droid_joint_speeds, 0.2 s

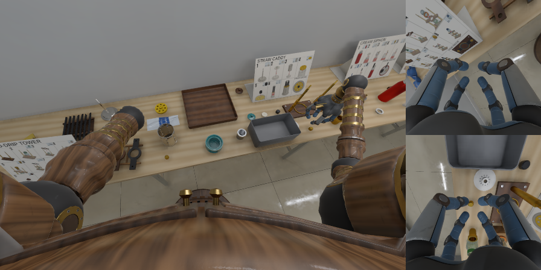R joints 71 42 -53 74 33 -100 12, 601 -691 145, 0 0 -100, 85 -53 0, 38, tips 0 -29 179, 29 0 179, 0 29 179, -29 0 179. L joints 1 55 124 140 -15 -107 -35, 205 609 213, 37 31 -87, 33 -93 -19, 38, tips 0 29 179, 29 0 179, 0 -29 179, -29 0 179. Torso joints 525. Base. Camera 99 -3 949, 45 -1 -89, -2 -100 0

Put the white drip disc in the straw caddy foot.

[-0.11, 0.05, 0.09, -0.23, 0.14, 0.03, -0.03, 0.83, 0.000, 0.013, -0.005, -0.024, 0.000, -0.011, 0.000, -0.024, -0.011, 0.024, 0.000, -0.011, 0.00, 0.00, 0.00, 0.00, 0.00, 0.00, 0.00, 0.81, 0.000, 0.000, 0.000, 0.000, 0.000, 0.000, 0.000, 0.000, 0.000, 0.000, 0.000, 0.000, 0.000, 0.000, 0.000, 0.00]
